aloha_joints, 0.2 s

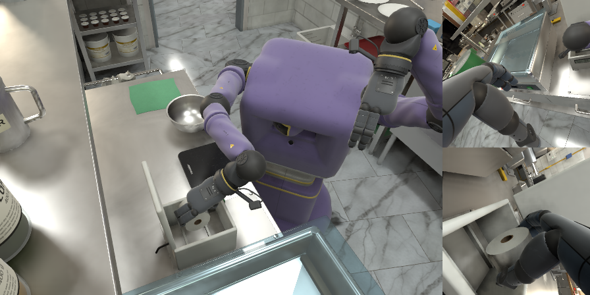R joints 121 -2 -88 43 46 -105 61, 738 -144 110, -6 -40 -91, 82 -54 18, 63, tips 16 2 106, 26 80 107, 7 80 107. L joints 144 24 -63 76 83 -116 50, 544 164 352, 0 0 -100, -100 0 0, 83, tips 17 11 104, 26 -92 107, 7 -92 107. Torso joints 141. Camera 1113 85 798, -64 -27 -72, -39 92 0
[2.520, 0.425, -1.100, 1.318, 1.442, -2.024, 0.864, 1.00, 0.017, 0.011, 0.104, 0.026, -0.092, 0.107, 0.007, -0.092, 0.107, 2.115, -0.030, -1.545, 0.753, 0.799, -1.837, 1.064, 0.76, 0.016, 0.002, 0.106, 0.026, 0.080, 0.107, 0.007, 0.080, 0.107, 0.141]

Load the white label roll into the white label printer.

[2.520, 0.425, -1.100, 1.319, 1.442, -2.024, 0.864, 1.00, 0.017, 0.011, 0.104, 0.026, -0.092, 0.107, 0.007, -0.092, 0.107, 2.067, -0.017, -1.516, 0.744, 0.815, -1.819, 1.069, 0.58, 0.018, 0.011, 0.107, 0.026, 0.073, 0.107, 0.007, 0.078, 0.107, 0.141]
